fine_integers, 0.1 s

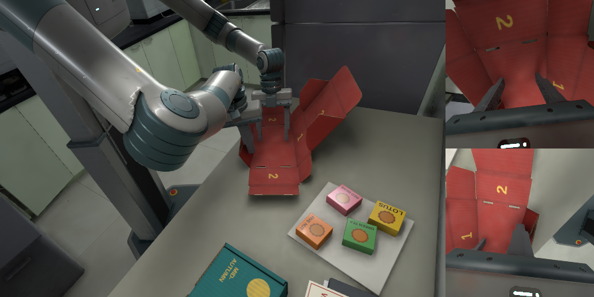R 458 -95 44, 14 3 -99, -99 4 -14, 0. L 532 -10 17, -2 -26 -96, 100 -9 0, 80. Base. Camera 524 -706 585, -19 74 -65, 98 10 -18
45849,-9507,4448,-20960,21673,-1176,0,53217,-962,1726,21714,19912,-2900,8016,0,0,0

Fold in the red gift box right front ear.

47883,-11510,4947,-20817,21626,-195,0,52755,-642,-68,21782,19958,-2842,8019,-17,5,4
